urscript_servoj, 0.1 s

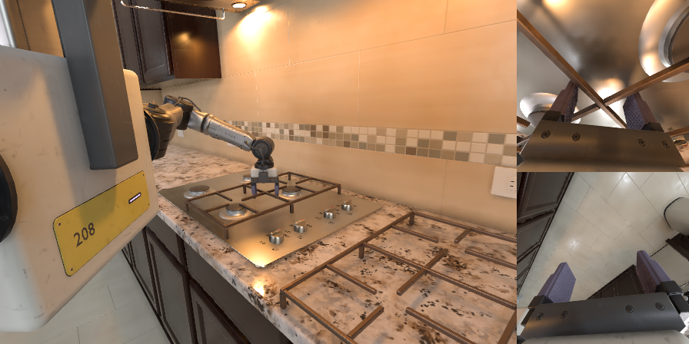R joints 52 99 -36 120 -76 101 -155, 323 -501 1179, 0 0 -100, 0 -100 0, 94. L joints 66 104 -91 112 -94 66 -87, 279 596 951, 0 0 -100, 100 -8 0, 70. Torso joints 377. Base. Camera 324 -352 1289, -7 96 -26, 100 6 -6
servoj([0.9088, 1.7341, -0.6237, 2.0965, -1.3341, 1.7697, -2.7070]) # right
rq_move(0) # right
servoj([1.1543, 1.8238, -1.5839, 1.9473, -1.6339, 1.1483, -1.5175]) # left
rq_move(64) # left
set_torso([0.377])
set_base([0.000, 0.000, 0.0000])

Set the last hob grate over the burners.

servoj([0.9092, 1.7334, -0.6227, 2.0958, -1.3340, 1.7709, -2.7070]) # right
servoj([1.1664, 1.8396, -1.5324, 1.9699, -1.6140, 1.2079, -1.5136]) # left
set_base([0.000, 0.000, 0.0001])
